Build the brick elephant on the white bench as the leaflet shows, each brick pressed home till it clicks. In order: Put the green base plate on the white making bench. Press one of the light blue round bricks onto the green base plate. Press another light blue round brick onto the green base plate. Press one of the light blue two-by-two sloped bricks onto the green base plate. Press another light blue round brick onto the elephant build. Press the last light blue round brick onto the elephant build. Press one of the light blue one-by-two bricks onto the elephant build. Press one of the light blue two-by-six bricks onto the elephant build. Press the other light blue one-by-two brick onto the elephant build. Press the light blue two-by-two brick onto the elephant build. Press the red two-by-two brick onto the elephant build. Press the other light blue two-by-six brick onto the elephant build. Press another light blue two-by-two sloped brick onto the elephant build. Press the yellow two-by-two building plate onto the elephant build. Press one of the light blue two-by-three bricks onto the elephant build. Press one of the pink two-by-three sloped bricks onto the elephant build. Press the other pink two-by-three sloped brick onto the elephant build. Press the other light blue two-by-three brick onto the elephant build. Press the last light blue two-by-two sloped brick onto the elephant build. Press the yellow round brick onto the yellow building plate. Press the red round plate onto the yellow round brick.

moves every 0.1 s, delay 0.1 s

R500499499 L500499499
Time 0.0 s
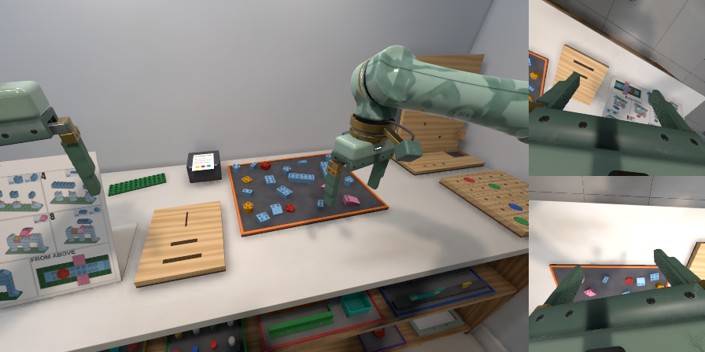C534 R545572339500600499412499453110e610528309 L433545300500600499412500453110e397504238 E473534

R500500500
R499501501
R497502503501500502500
R496503505502500503500
R495505507503499503500
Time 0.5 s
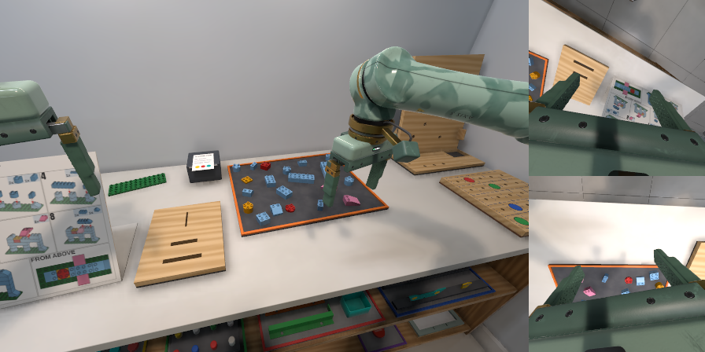C534 R544572340499600500412499453110e610529309 L433545299500600499412500453110e397504238 E473534

R492507509504499504500
R490508512505499506500 L500500500
R489509515507498507500
R487510519509497507500
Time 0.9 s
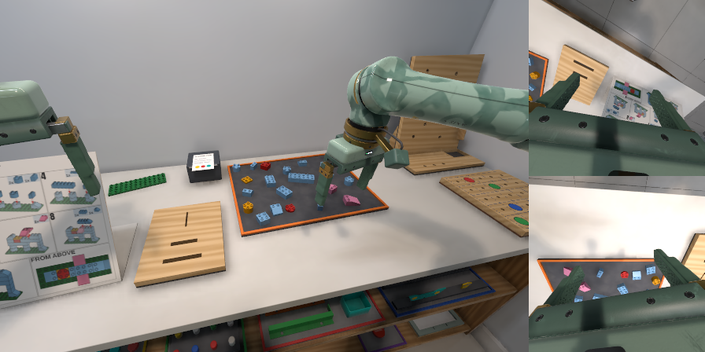C534 R541575344492600505413496452110e610530309 L433545300500600499412500453110e397504238 E473534

R486510521510496507500
R485510524511495508500
R485509527514493509500
R484508529517492509500
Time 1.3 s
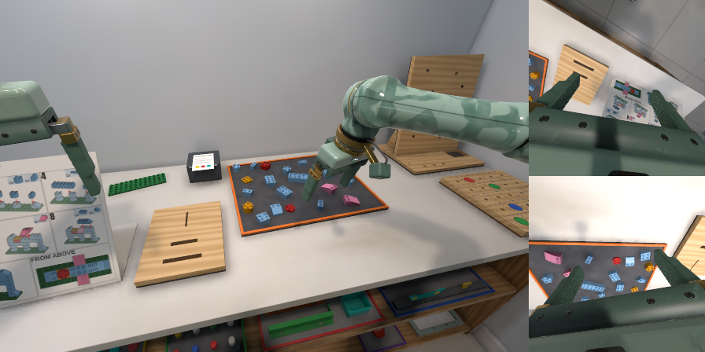C534 R535580354481597518416493446110e609534310 L433545300500600499412500453110e397504238 E473534

R483506531519491509500
R483503532521488509500
R484500532523486508500
R483497531527484506500
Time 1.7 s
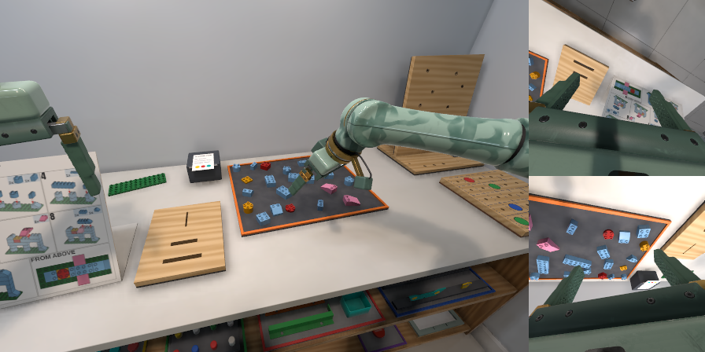C534 R527583367465585538426499433110e610538310 L433545300500600499412500453110e397504238 E473534

R483492527530482504500
R484487523532480503500
R484482519535478501500e504513496
R485476513539477497500
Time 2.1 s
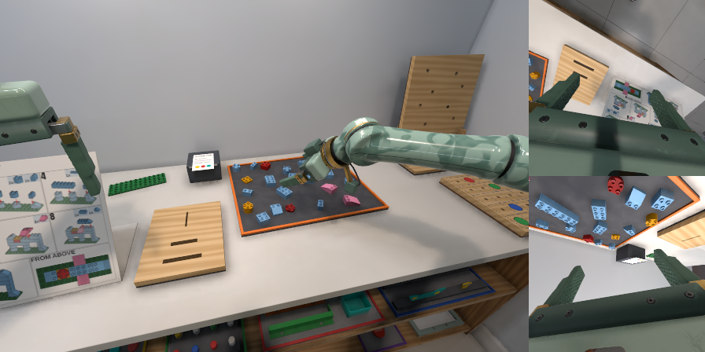C534 R519581380446561558445526421110e611542310 L433545300500600499412500453110e397504238 E473534

R486472506542476494500
R486467499545474491500
R487466492547474488500
R489467485550474485500
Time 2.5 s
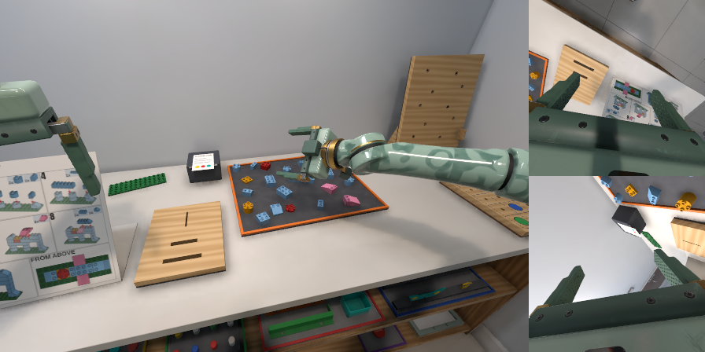C534 R513569383427528562477575438110e612545308 L433545300500600499412500453110e397504238 E473534

R490472479551475483500
R492479474551475481500
R495488470550476480500
R498498468550475478500
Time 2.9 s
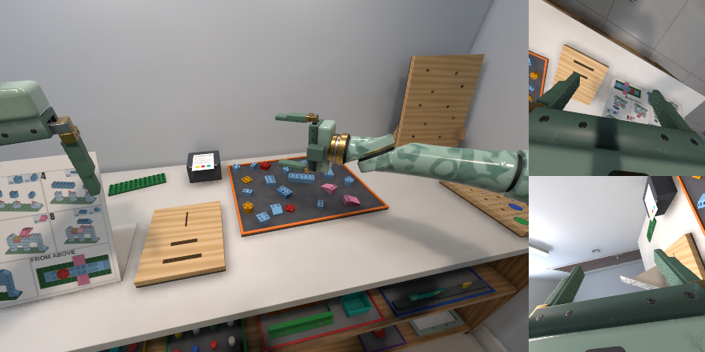C534 R508558375410508543512599507110e614545306 L433545300500600499412500453110e397504238 E473534

R502509468548474477500
R508518471545474477500
R514525474542474477500
R520531478539474476500
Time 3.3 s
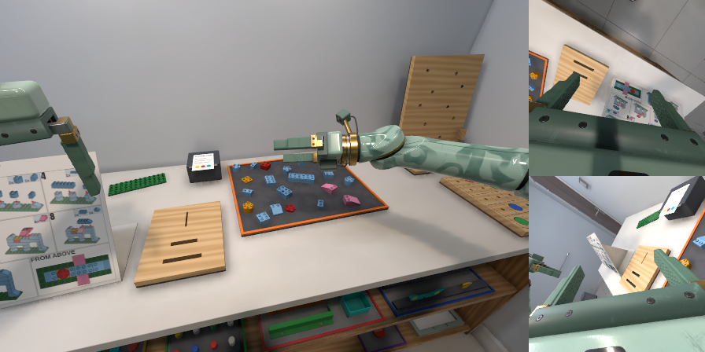C534 R509561361403518515523559577110e616544304 L433545300500600499412500453110e397504238 E473534

R525535483536475475500
R531537487533475474500
R537536492529476474500
R541534496525477474500
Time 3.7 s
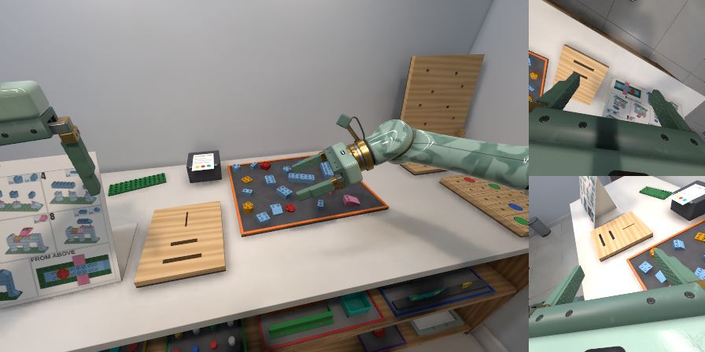C534 R520576353413549497499503600110e618544302 L433545300500600499412500453110e397504238 E473534

R544531500521478474500
R545527502518479475500
R546522504515481476500
R546518505512484477500
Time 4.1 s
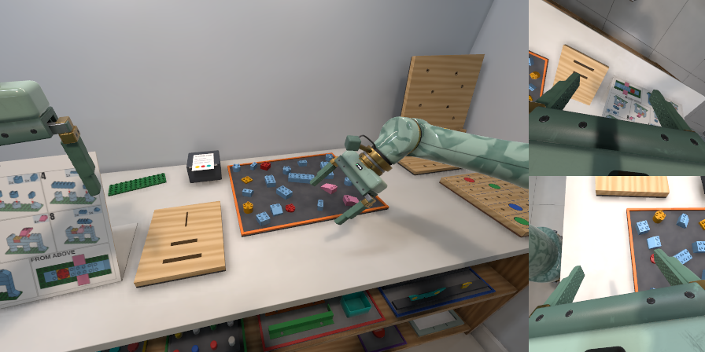C534 R539590353439579494462477589110e619544301 L433545300500600499412500453110e397504238 E473534

R545514505510485478500
R542510505507487480500
R539506505505489482500
R536504504504491483500
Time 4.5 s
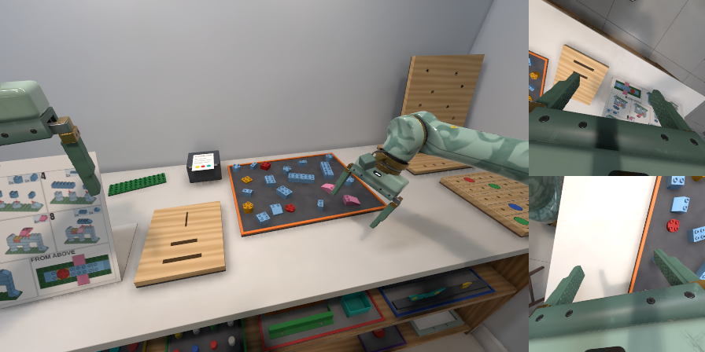C534 R558597356467594497436480574110e620543299 L433545300500600499412500453110e397504238 E473534

R532502503503492485500
R528500502502493487500
R523499502502495489500
R519499502501496491500
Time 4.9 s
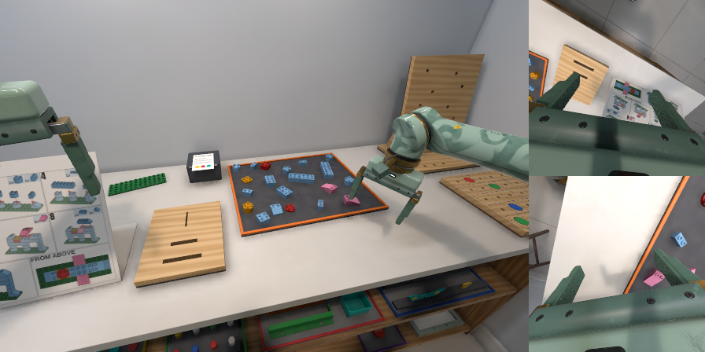C534 R572598357489599499424492564110e620543299 L433545300500600499412500453110e397504238 E473534

R515499501501497494500
R511499500501498496500
R506498500500499497500
R502499500
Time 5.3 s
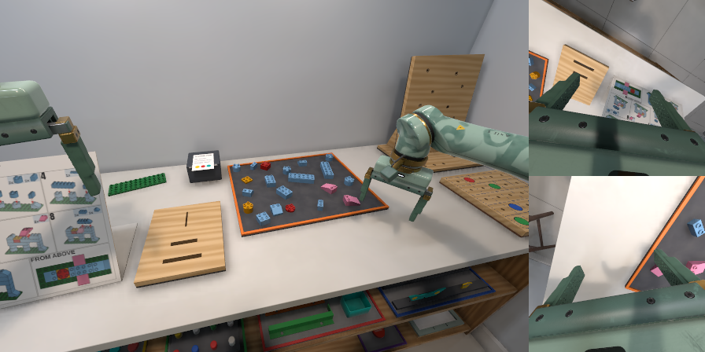C534 R579598358498600500420499560110e621543298 L433545300500600499412500453110e397504238 E473534

hold
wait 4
R500499499
hold
hold
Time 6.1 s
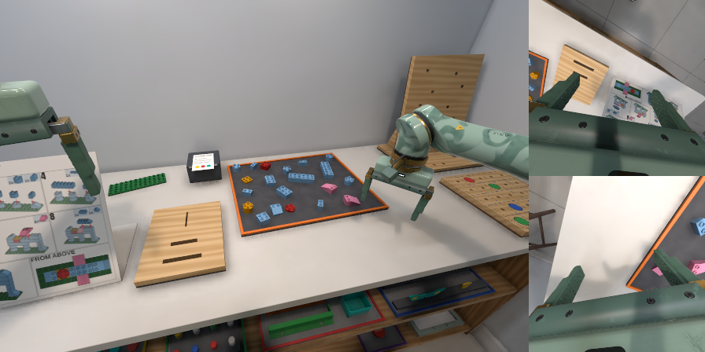C534 R580598358500600500420500560110e621543298 L433545300500600499412500453110e397504238 E473534

R500499499
B501500501
B503500505
B505501509
B507501512
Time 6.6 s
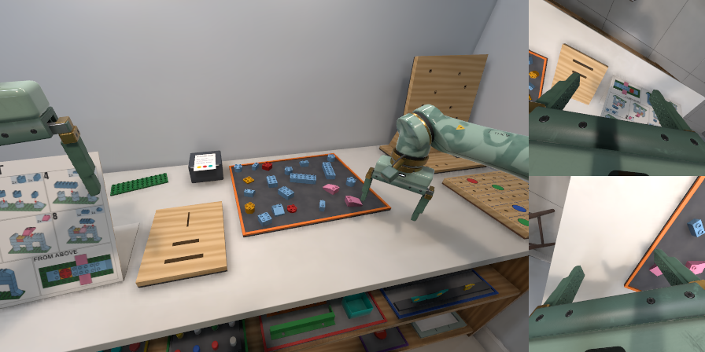C534 R580598358500600500420500560110e621543297 L432545300500600499412499453110e397504239 E473534

B509501517
B511501521
B513502524
B516502527
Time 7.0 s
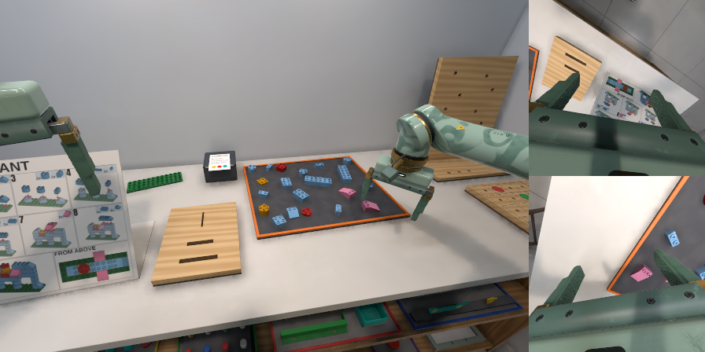C534 R579598358500600500420500560110e622543296 L433545300500600499412500453110e398504239 E473534

B517502530
B519503534
B520503537
B522503539
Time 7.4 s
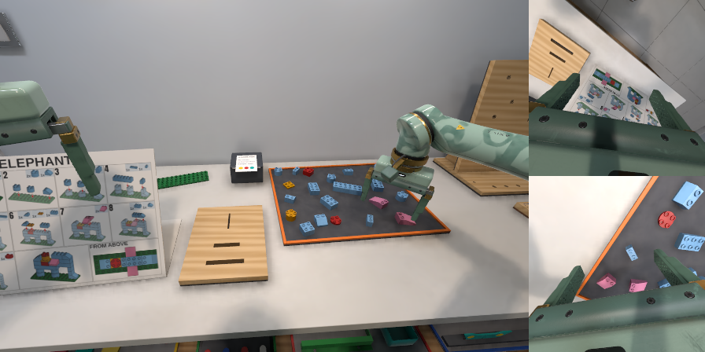C534 R580598358500600500420500560110e623543296 L433545300500600499412500453110e398504239 E473534

B523503541
B523503542
B524504543
B524504543
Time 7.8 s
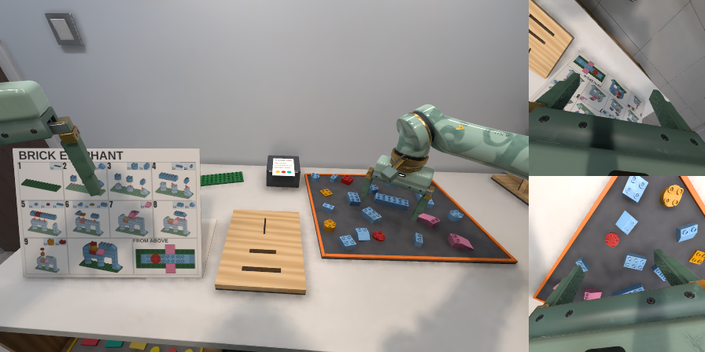C534 R580598358500600500420500560110e623543295 L433545300500600499412500453110e398504239 E473534

B525503544
B525503544
B525504544
B524504543
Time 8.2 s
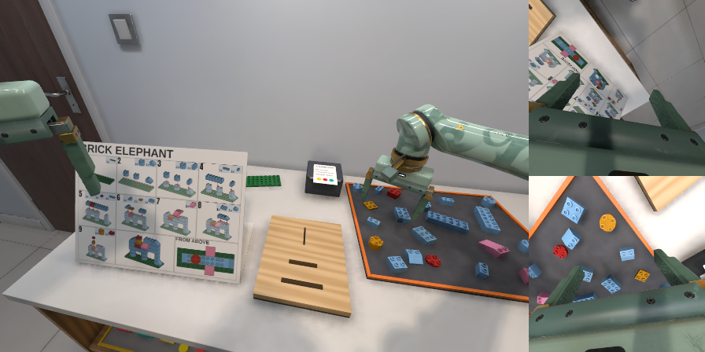C534 R579598358500600500420500560110e623543295 L432545300500600499412500453110e398504239 E473534

B523503542
B522503539
B521503538
B519503535
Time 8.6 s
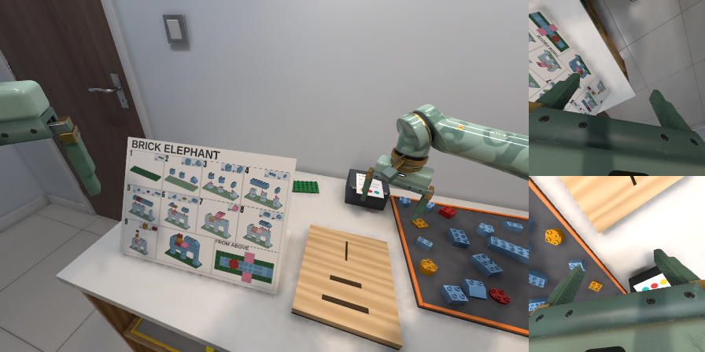C534 R580598358500600500420500560110e623543295 L433545300500600499412500453110e398504239 E473534

B518503532
B517502530
B515502527
B513502523
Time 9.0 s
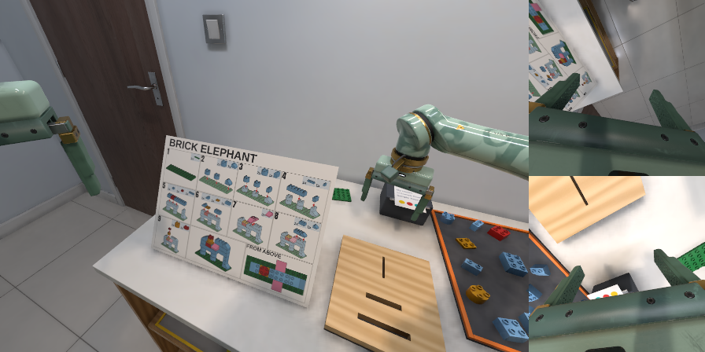C534 R580598358500600500420500560110e622543296 L433545300500600499412500453110e398504239 E473534

B511501519
B508501515
B506501511
B504500507
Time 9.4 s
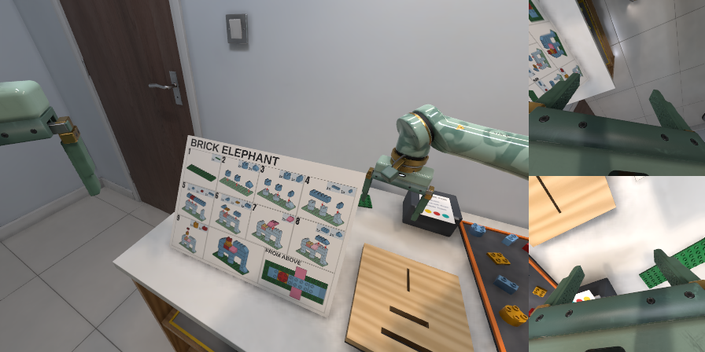C534 R580598358500600500420500560110e621543297 L433545300500600499412500453110e397504238 E473534

hold
hold
hold
hold
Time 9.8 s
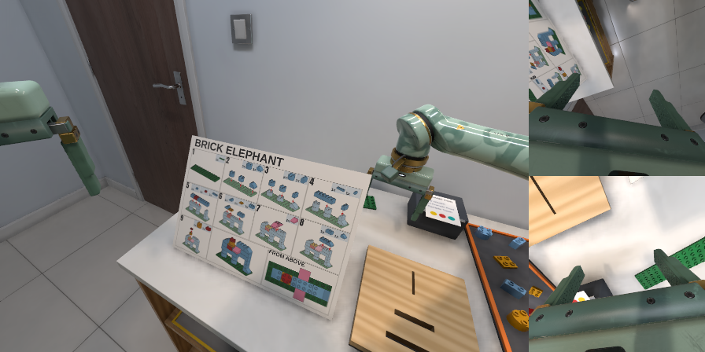C534 R580598358500600500420500560110e621543298 L433545300500600499412500453110e397504238 E473534

hold
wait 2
R500498499 L500502500
Re500505500 L500505500e501500499
Re500509500 L500509500e501501498
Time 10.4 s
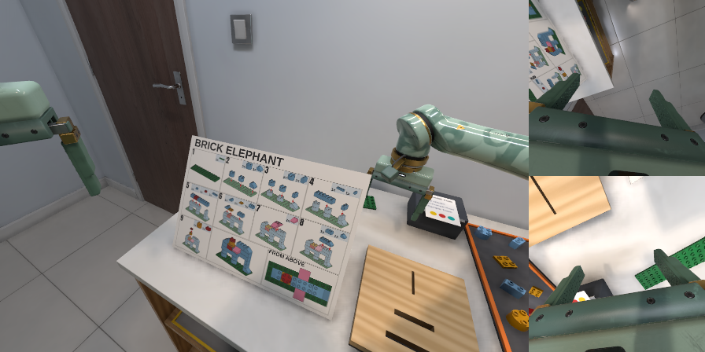C534 R580598358500600500420500560110e621543298 L433545300500600499412500453110e397504239 E473534

R500499500e500512501 L500512500e500505499
Re500514501 L499514500e498509500
Re500517501 L499517500e497512501
Re500518502 L500518500e497514502
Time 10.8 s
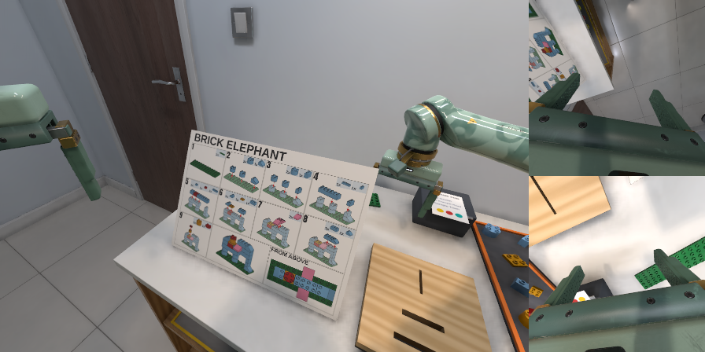C534 R581592355500600500420500560110e622543296 L434545297500600499412500453110e398500236 E473534

Re499518503 L500518499e496515502
Re499519503 L500519499e495518503
Re498518504 L500518499e493521506
Re498517504 L500516499e491524507
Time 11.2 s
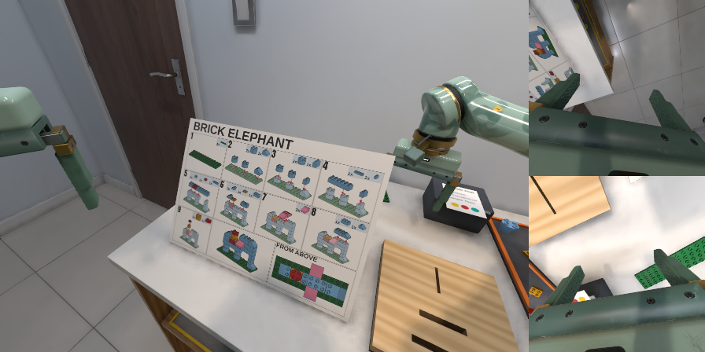C534 R583583351500600500420500560110e624542292 L436545293500600499412500453110e398498232 E473534

R500500500e498515504 L501514499e491525508
Re498513504 L500512499e494518505
R500501499 L500509499e499506501
L500504499e500499496
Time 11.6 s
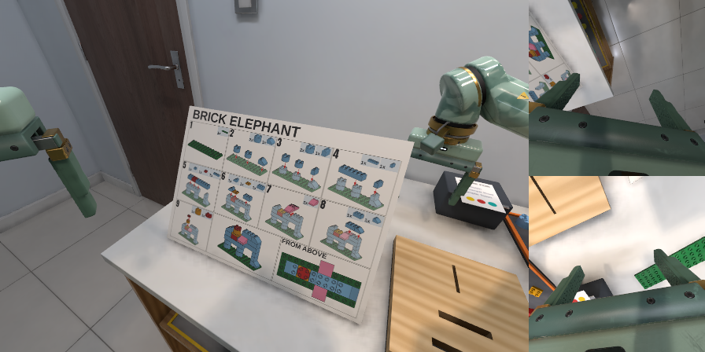C534 R585575347500600500420500560110e626541290 L438544289500600499412500453110e397500231 E473534

L500500498501500500500e501497497
L500500499e500498498
hold
hold
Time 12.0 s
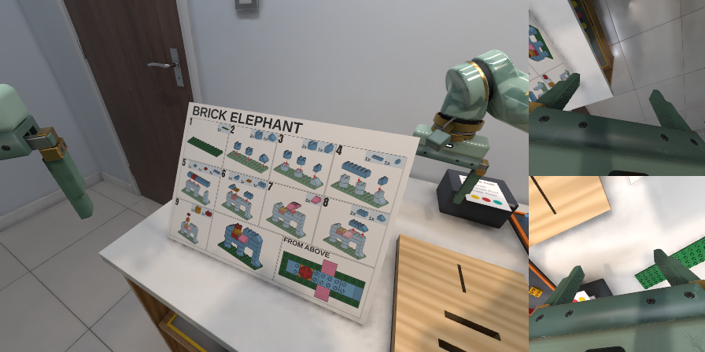C534 R586574346500600500420500560110e626541290 L438543288500600500412500453110e398498229 E473534

hold
E498500
E482502
E453505
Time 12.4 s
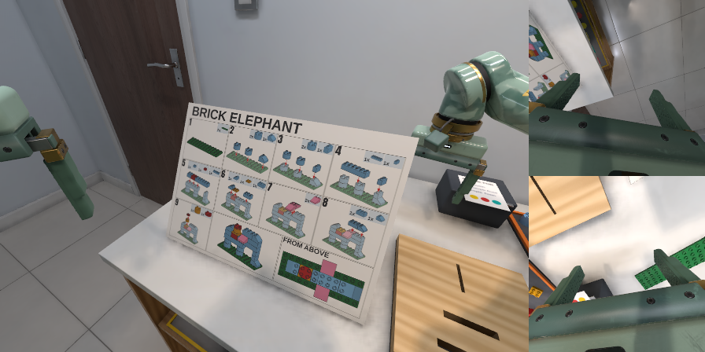C534 R585574347500600500419500559110e626541290 L438544288500600500412500452110e398498229 E472534

E419510
E392513
E377514
E380514
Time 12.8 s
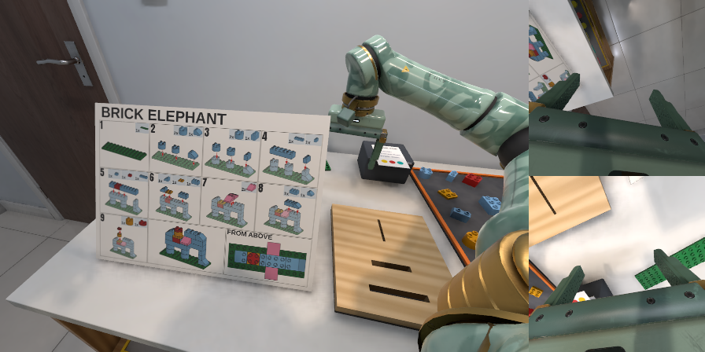C536 R539573368500600500404500528110e597540330 L421543263500600500434500425110e404497193 E452537

E399512
E433508
hold
hold
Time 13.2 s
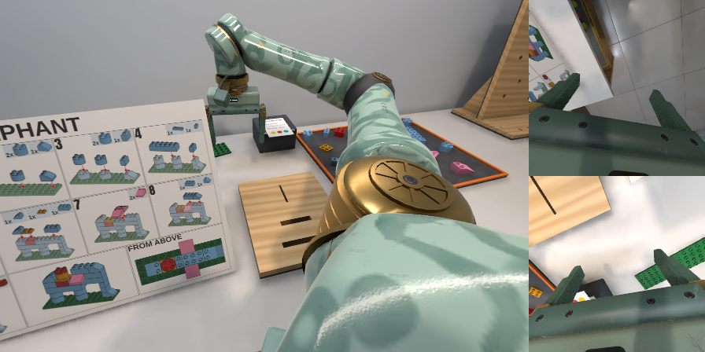C539 R480572372500600500401500487110e549539360 L415542228500600500469500405110e426496158 E429539

hold
hold
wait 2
R494501504500506500472
R486503508500513500500
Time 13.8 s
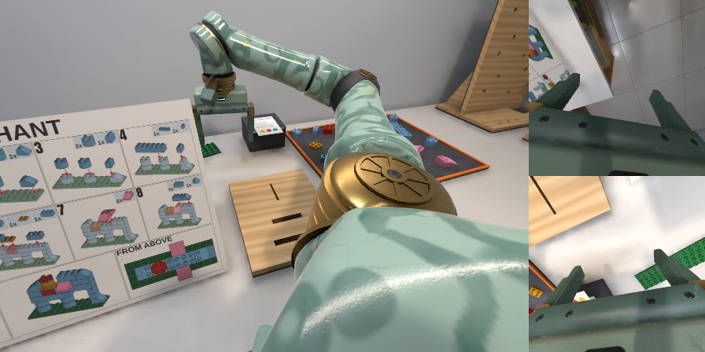C539 R476572372500600500401500485110e545539361 L415542226500600500472500404110e428496156 E427539

R478506512500519500500
R474507515500523500500
R472508516501525501500
R471509517501527501500
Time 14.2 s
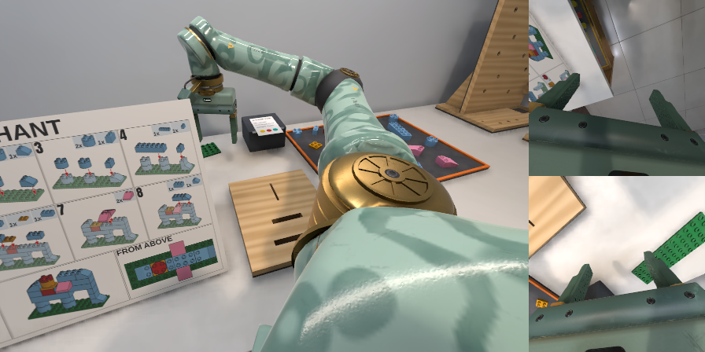C539 R468575377501600499401501511082e536539363 L415542226500600500472500404110e428496156 E427539

R470509517501527501500
R470510517501527500500
R471512517501526500500
R472513516501526501500
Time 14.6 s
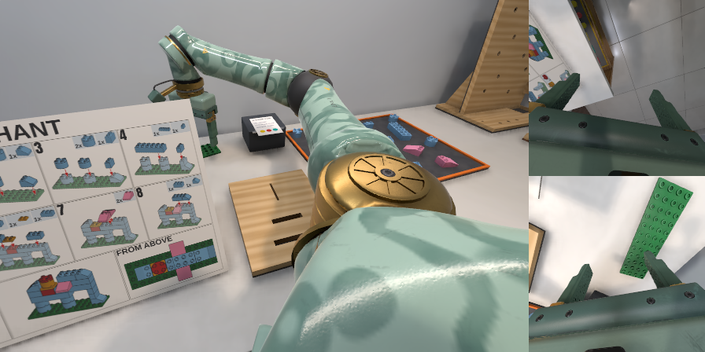C539 R454579384501600499414501550082e522540363 L415542226500600500472500404110e428496156 E427539

R475513514501526501500
R480513512501523501500
R486512509501518501500
R492509505501513501500
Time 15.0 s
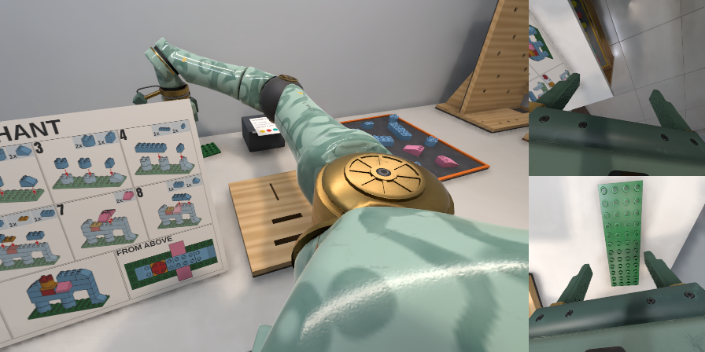C539 R443585390501600499439501579082e509542362 L415542226500600500472500404110e428496156 E427539

R496505502
hold
R500499500501500500500
R501499500
